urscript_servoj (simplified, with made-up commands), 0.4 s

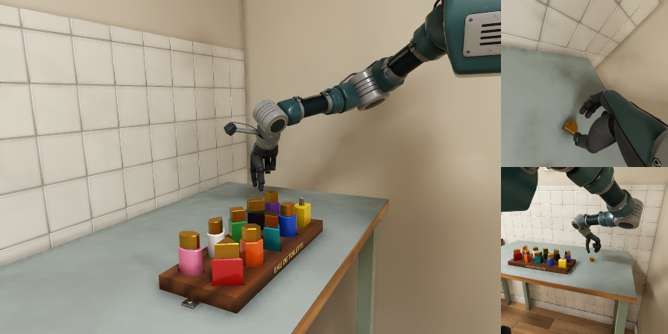R joints 57 33 -82 90 28 -93 111, 572 -154 74, 0 0 -100, 61 -79 -1, 36, tips 15 21 124, 23 73 125, 6 72 126, -10 40 66, -22 39 59. Torso joints 845. Base. Camera 84 750 316, 49 -85 -18, -87 -49 -3
servoj([0.9938, 0.5723, -1.4253, 1.5651, 0.4854, -1.6292, 1.9455])
rq_move(158)
set_thumb([0.015, 0.021, 0.124])
set_index([0.023, 0.073, 0.125])
set_middle([0.006, 0.072, 0.126])
set_ring([-0.010, 0.040, 0.066])
set_little([-0.022, 0.039, 0.059])
set_torso([0.845])
set_base([0.000, 0.000, 0.0000])

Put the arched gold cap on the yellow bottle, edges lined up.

servoj([0.9586, 0.5597, -1.4342, 1.5138, 0.4505, -1.5789, 1.9564])
set_middle([0.006, 0.072, 0.125])
set_base([0.000, 0.000, 0.0002])
